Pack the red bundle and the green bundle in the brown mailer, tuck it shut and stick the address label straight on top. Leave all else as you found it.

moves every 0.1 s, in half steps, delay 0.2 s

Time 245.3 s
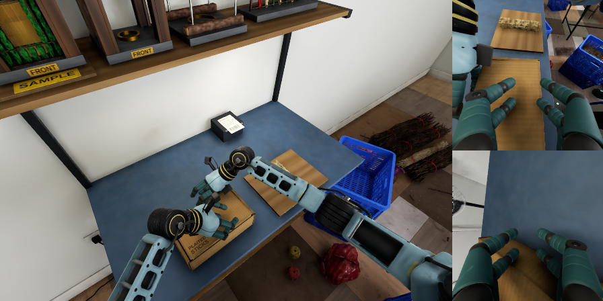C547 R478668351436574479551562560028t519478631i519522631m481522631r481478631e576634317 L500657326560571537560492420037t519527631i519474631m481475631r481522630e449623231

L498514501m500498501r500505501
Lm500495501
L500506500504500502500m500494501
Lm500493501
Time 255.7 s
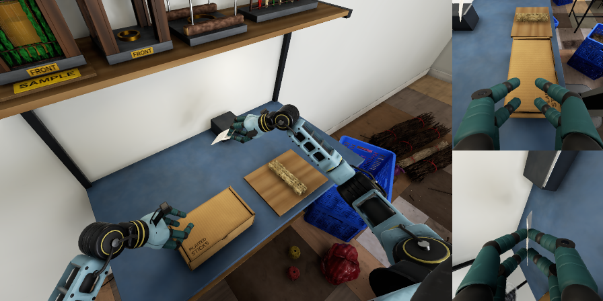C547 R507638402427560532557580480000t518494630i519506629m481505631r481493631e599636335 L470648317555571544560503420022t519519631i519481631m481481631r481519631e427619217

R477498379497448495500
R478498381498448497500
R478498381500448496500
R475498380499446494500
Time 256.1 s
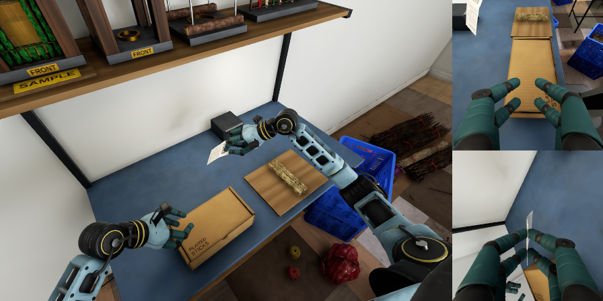C547 R503638380423563508563577498000t518494630i519506629m481505631r481493631e600637334 L470648317555571544560503420022t519519631i519481631m481481631r481519631e427619217

R475498380499446494500
R474498379497448495500
R474498379497448495500
R474498379497448495500
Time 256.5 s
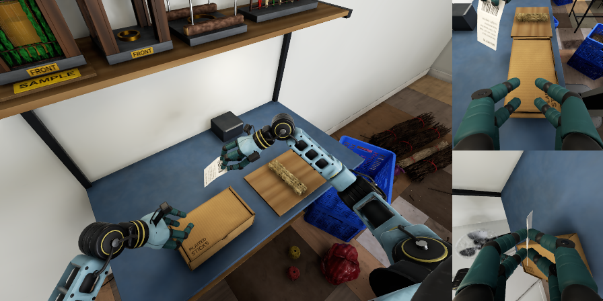C547 R499638362426566487564575516000t518494630i519506629m481505631r481493631e598638334 L470648317555571544560503420022t519519631i519481631m481481631r481519631e427619217

R475498380497448495500t500505498r500515493e451508498
R475498380500448496500
R479498399498456497500
R487498434
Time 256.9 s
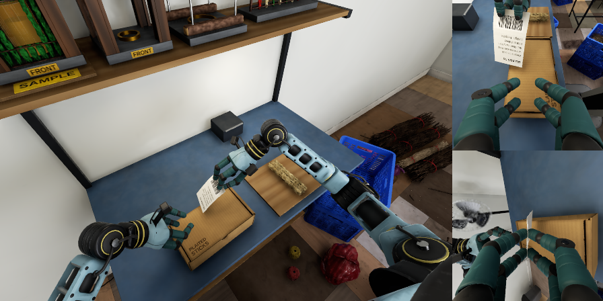C547 R495638342434567467559574532000t518494630i519506629m481505631r481493631e591639334 L470648317555571544560503420022t519519631i519481631m481481631r481519631e427619217

R496498468499486498500
hold
hold
hold
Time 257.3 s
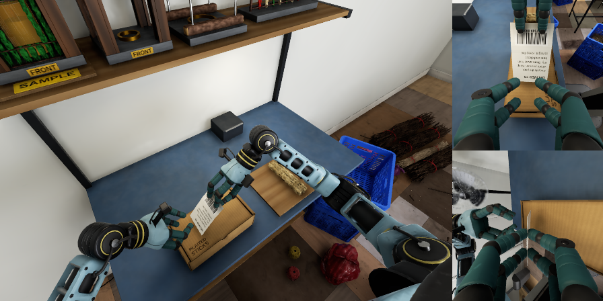C547 R493638332441568457555573541000t518494630i519506629m481505631r481493631e588639334 L470648317555571544560503420022t519519631i519481631m481481631r481519631e427619217

R502518496501498502500 L506500503
R503538494502498503500 L512504509
R507554496 L522508518502502499500
R511558503 L530512524
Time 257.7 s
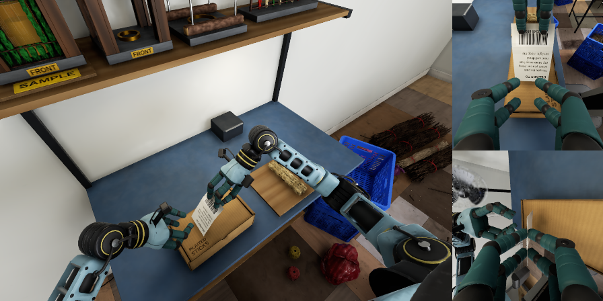C547 R493639332442568456554573541000t518494630i519506629m481505631r481493631e588640333 L470648317555571544560503420022t519519631i519481631m481481631r481519631e427619218

R516556507 L538516527
R518554511 L540520526
R518550511502498499500 L537524525
R518544511 L533528522
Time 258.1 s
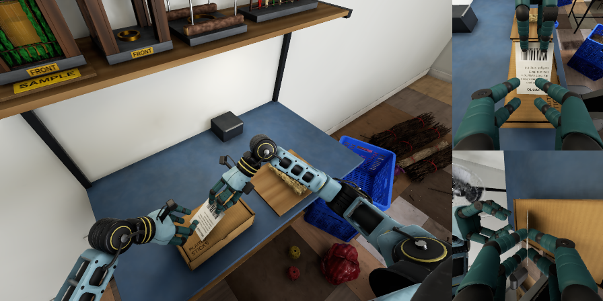C547 R494648332441568456553574542000t518494630i519506629m481505631r481493631e592643331 L474650321556570544559503419022t519519631i519481631m481481631r481519631e429621223

R514534508 L526534517
R512526505 L520534511
R508516502 L512532505
Rt500504499i500495498m500491496r500511495 L505526501
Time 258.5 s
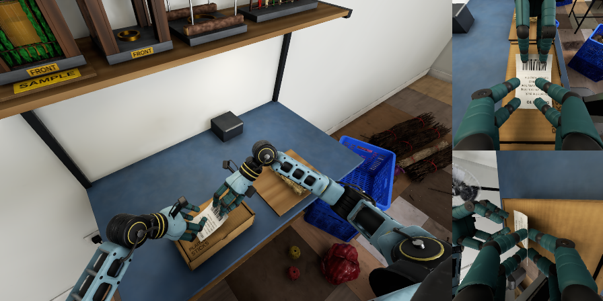C547 R497655334441568456553573543000t518494630i519506629m481505631r481493631e595645330 L479655325556570544559503420022t519519631i519481631m481481631r481519631e430623226

Rt500501499i500498499m500497498r500504498
Rt500499500i500501500m500501500r500499500
Rt500497500i500503500m500503500r500497500
Rt500495500i500505500m500505500r500495500
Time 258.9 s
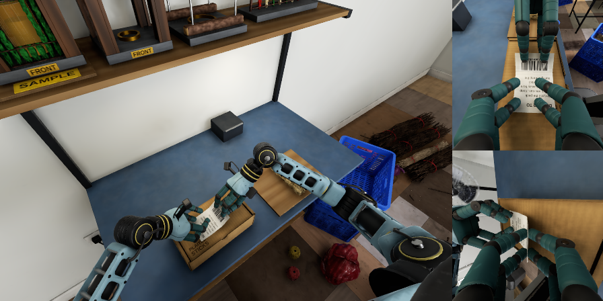C547 R497657334441568456553573543000t518494630i519507629m481505631r481493632e596645329 L480658325556570544559503420022t519519631i519481631m481481631r481519631e431625227

Rt500487500i500514500m500516499r500487499 L501506497
Rt500490501i500511501m500517499r500489500
Ri500507502m500516499
Ri500502501m500511498r500497500 L501506497499500503500r500501501
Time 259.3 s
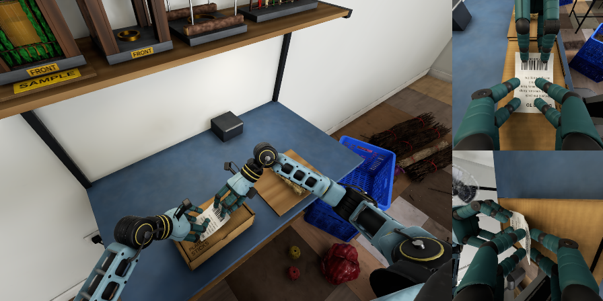C547 R497657334442568456553573543014t518485630i519515630m481514632r481486631e596645329 L480658325556570544559503420022t519519631i519481631m481481631r481519631e431625227

hold
Rt500499500m500505499
R505498501500500500500
Rm500502500
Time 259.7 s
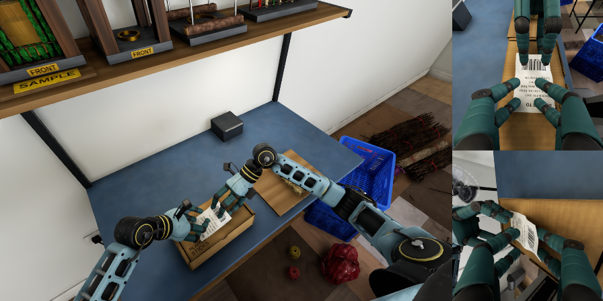C547 R497657334441568456553573543022t518481631i519519631m481524630r481480631e596645329 L480658325556570544560503420022t519519631i519481631m481481631r481518631e431625227

R503498501m500498501
Rm500494501
L500506500r500503502
hold
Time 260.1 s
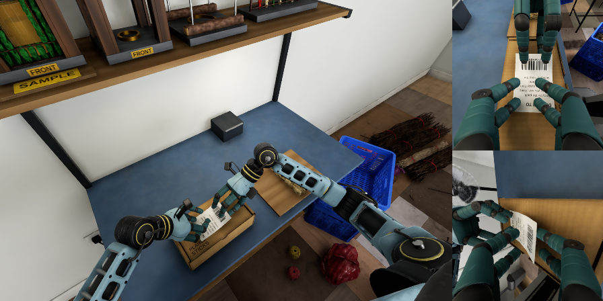C547 R498657334441568456553573543023t518480631i519519631m481525630r481480631e596645329 L480658325555571544559503420022t519519631i519481631m481481631r481518631e431624227

Rm500498500
hold
R500500500
Lr500503501
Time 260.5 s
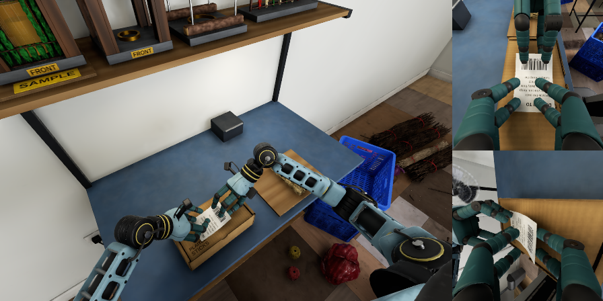C547 R497657334441568456553573543023t518480631i519519631m481520631r481480631e596645329 L480658325555571544559503420022t519519631i519481631m481481631r481518631e431624227

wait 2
R512498509500502500500
R524498518499502498500 Lr500503501
R535498526 L502504499
R539500528497502499500t500505500i500496500m500496500r500504500
R544500533495502503500
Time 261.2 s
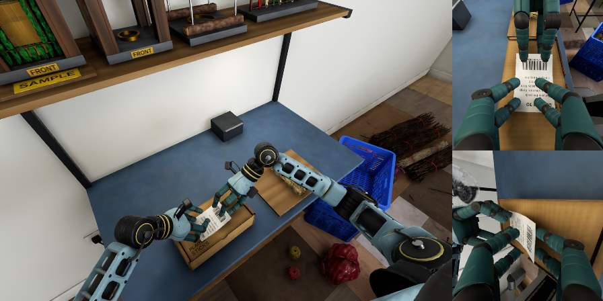C547 R499657336441568457554573542023t518480631i519519631m481520631r481480631e598645329 L480658325555571544559503420022t519519631i519481631m481481631r481519631e431624227

R549502537492502507500t500504500m500496500r500504500 Lr500504501
R554502543489502513500t500502499i500497499m500497499r500504498e534506487
R555506544487500517500t500505498i500492497m500492498r500509497
R542514533t500500501i500499500m500499500r500501500
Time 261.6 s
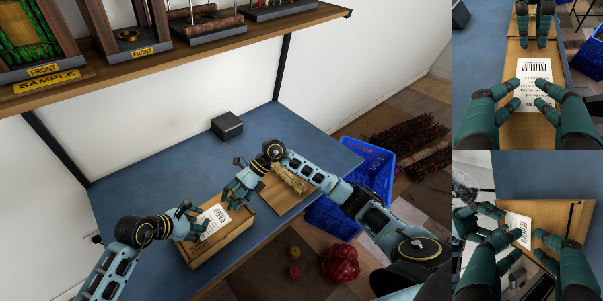C547 R506657341439566455553575539015t518485631i519516631m481517631r481484631e603644329 L480658325555571544559503420022t519519631i519481631m481481631r481519631e431624227

R524520518t500499501i500501501m500500501 L503504501
R510518506498500504500 L518504511
L534504524
Rm500502501 L549504534
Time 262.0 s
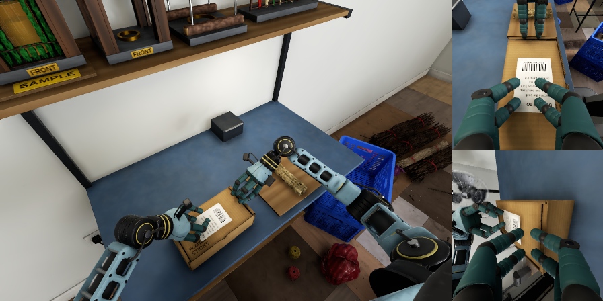C547 R512659346435559452547581535012t518486631i519513630m481514630r481487631e606645327 L480658325555571544559503420022t519519631i519481631m481481631r481519631e431624227

Ri500503501m500503501r500499500 L557504539
Ri500504501m500505501 L559504542
Ri500505502m500505502 L561506541r500503502
Ri500506502m500506502 L561506541
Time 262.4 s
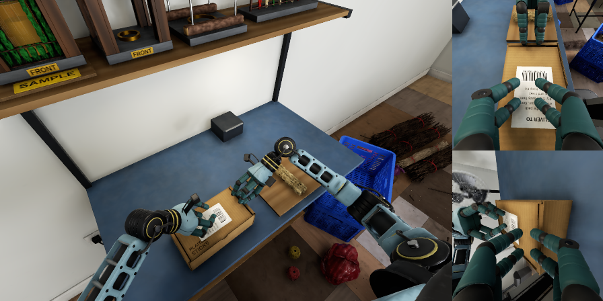C547 R513659347435558452547581535010t518485631i519512630m481512630r481486631e607646327 L487658330555571544559503420022t519519631i519481631m481481631r481519631e434625235

Ri500507502m500507502 L559504538
Rm500508502 L553504525
Ri500508502 L548504507
Rm500509503 L529506486
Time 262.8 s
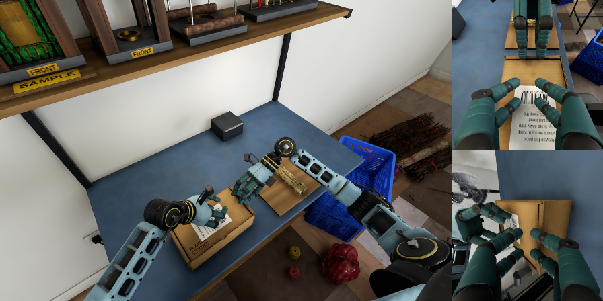C547 R513659347435558452547581535011t518485631i519512630m481512630r481485631e607646327 L496658336555571543559503419022t519519631i519481631m481481631r481520631e438625242

Ri500509503 L508506470r500503501
Rm500510503 L482504460
Ri500510503 L464504456
Ri500510503m500511503 L449504455r500505502
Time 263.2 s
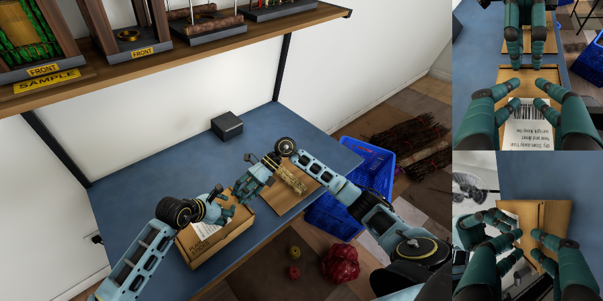C547 R513659347434558452547581535011t518485631i519512630m481512630r481485631e607646327 L500658335555571544559504420022t519519631i519481631m481481631r481517631e437625241

Ri500511503 L445504456r500505501
Rm500511503 L443504457
Ri500511503m500512503 L443504457
Ri500512503 L443504457r500502500
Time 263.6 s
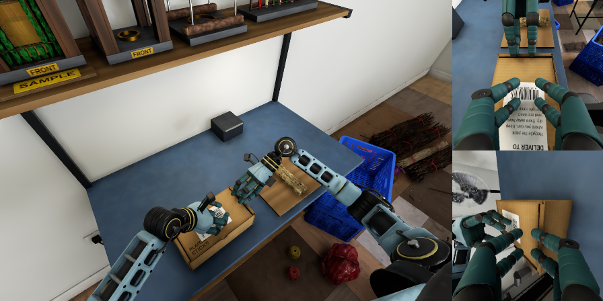C547 R513659347434558452546581535012t518485631i519513631m481513631r481485631e607646327 L493658328555570544560504420022t519519631i519481631m481481631r481520632e433625232

Rm500512503 L447504459r500501500
Rm500513503 L460504470r500499500
Ri500512502
Ri500513502m500513503 L491504492
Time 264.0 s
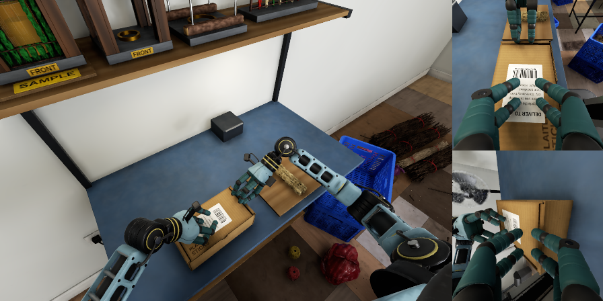C547 R513659347434558452546581535012t518485631i519514631m481513631r481485631e606646327 L484658322555570544560503420022t519519631i519481631m481481631r481522632e430625224

Rm500513503 Lr500499500
Lr500498500
Rm500514503
R499494498i500513503 L499492498
R501472497 L499468498r500498500
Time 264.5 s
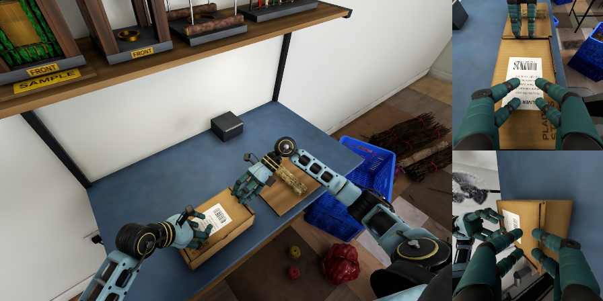C547 R513659346434558452546581535013t518485631i519514630m481514631r481485631e606646327 L482658320555571544560503420022t519519631i519481631m481481631r481521632e430625223

R511450499 L497446490e491472496
R529436498i500508502 L494432473
R551430496t500488500i500508499m500509498r500488500 L487430450t500512500i500489500m500489500r500511500
R572434493t500484500i500507498r500484500 L483434427i500488500m500488500r500512500
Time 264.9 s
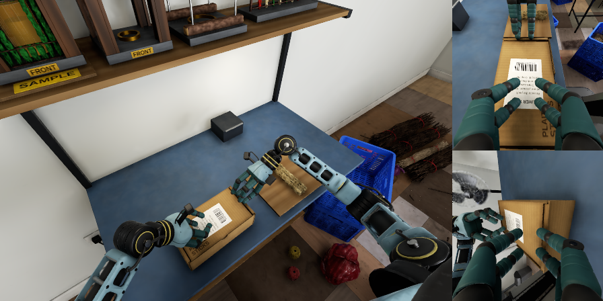C547 R513655347435559452547581535024t518485631i519525633m481525634r481485631e607644328 L482654320555571544560503420022t519519631i519481631m481481631r481519631e429622222

R588440493i500505498m500504498 L477438412
R596442496i500502499m500501499 L476442405m500495500
R599442496i500500499 L474444402
R601442495e564468482 L474444402
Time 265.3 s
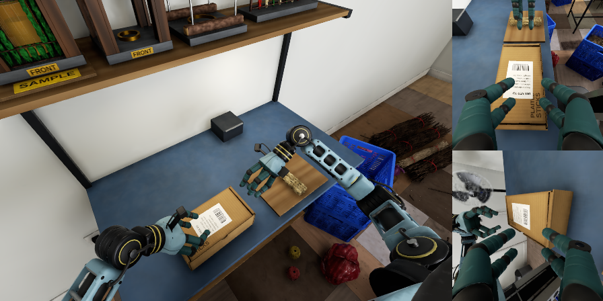C547 R524644346434559452547581535045t518470631i519531632m481532632r481471631e617639327 L479643309555571545560504420043t519530631i519470631m481470631r481529632e426617211

R585452495 L480454417
R555470496 L487470445
hold
hold
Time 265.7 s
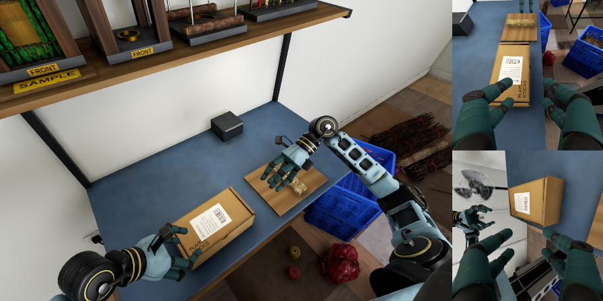C547 R539636346434559453547581535046t518469631i519531631m481531631r481469631e626635324 L475635295555571545560504420045t519531631i519469631m481469631r481531632e426612197

hold
L501500497
hold
hold
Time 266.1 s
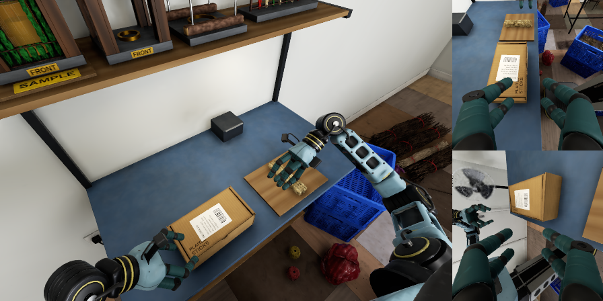C547 R541635346435559452547581535046t518469631i519531631m481531631r481469631e627634324 L474634293555571544560503420045t519531631i519469631m481469631r481531632e426611197

R502500496 L500500496
R502500496 L500500496
hold
hold
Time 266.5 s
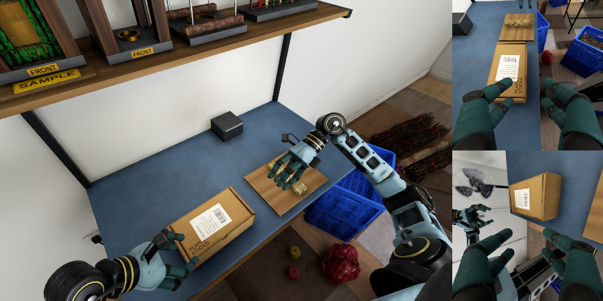C547 R541635346435559452547581535046t518469631i519531631m481531631r481469631e627634324 L475634293555571544559503420045t519531631i519469631m481469631r481531632e426611196

hold
hold
hold
hold
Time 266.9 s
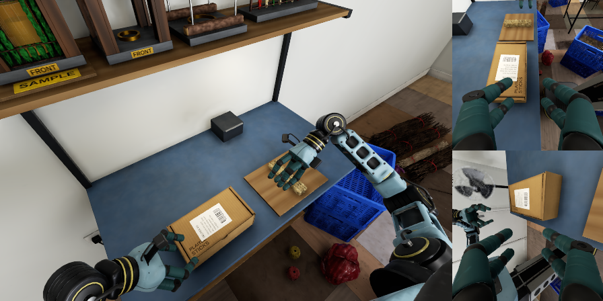C547 R541635346435559452547581535046t518469631i519531631m481531631r481469631e627634324 L475634293555571544559503420045t519531631i519469631m481469631r481531632e426611196

hold
hold
hold
hold
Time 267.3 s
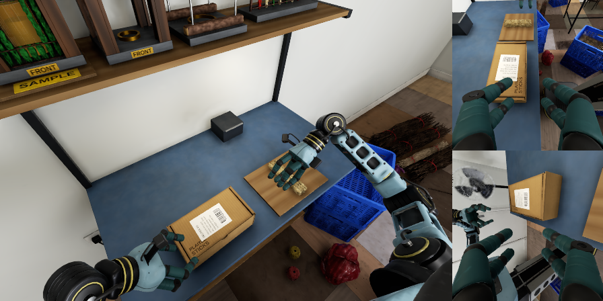C547 R541635346435559452547581535046t518469631i519531631m481531631r481469631e627634324 L475634293555571544559503420045t519531631i519469631m481469631r481531632e426611196

hold
hold
hold
hold
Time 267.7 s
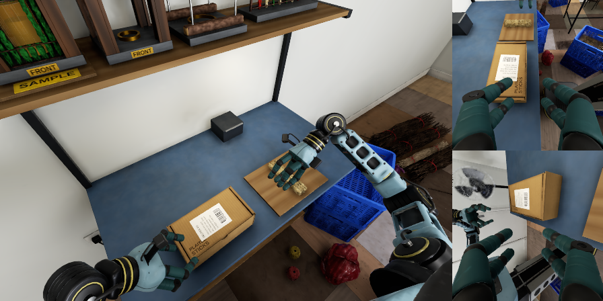C547 R541635346435559452547581535046t518469631i519531631m481531631r481469631e627634324 L475634293555571544559503420045t519531631i519469631m481469631r481531632e426611196

done
